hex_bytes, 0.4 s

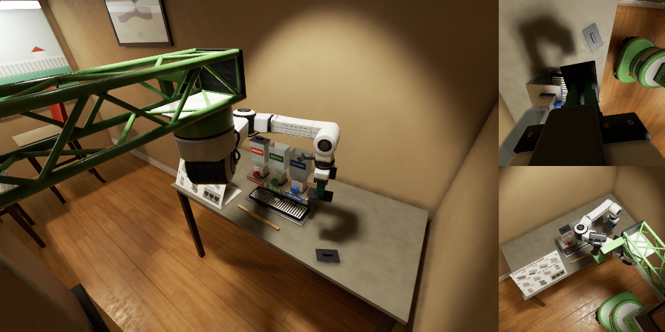R 234 589 669, 1 100 0, -41 0 -91, 13. Base. Camera 890, -4 55 83, 100 8 0

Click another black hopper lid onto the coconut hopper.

41A65A455800806905FFF800800800
